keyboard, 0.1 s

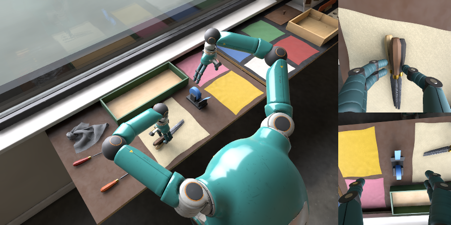R 184 868 911, 0 100 0, -79 0 -61, 126, tips 0 -75 146, 12 74 147, -12 74 147. L -53 1081 648, 1 100 -1, -68 1 74, 30, tips 0 24 145, 12 -23 146, -12 -23 147. Base. Camera 1119, -2 80 60, 100 2 0

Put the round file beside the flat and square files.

L> r5 z3 thumb 0 2 0 index 0 -1 0
